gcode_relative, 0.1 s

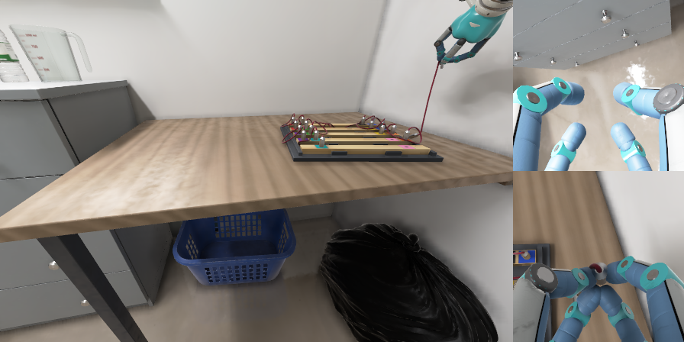R 613 -681 234, 60 -37 -71, -75 -56 -35, 4, tips 0 -11 121, 15 0 122, 0 6 118, -4 0 117. L 462 458 212, 51 24 -83, 37 -93 -4, 35, tips 0 25 123, 24 0 123, 0 -24 123, -23 0 123. Base. Head -14 29. Camera 166 -23 204, 85 -22 -48, -25 -97 0

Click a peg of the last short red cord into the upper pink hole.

T1 G91 G1 X-2.1 Y0.5 Z-0.8 A0.0 B0.0 C0.0 S0.0
T1 M100 (thumb) 0.0 2.6 -2.7
T1 M100 (index) -3.5 -0.5 -3.5
T1 M100 (middle) 0.0 -3.4 -3.4
T1 M100 (ring) 3.5 0.0 -3.4
T2 G91 G1 X-0.4 Y-0.1 Z0.2 A0.0 B0.0 C0.0 S35.0
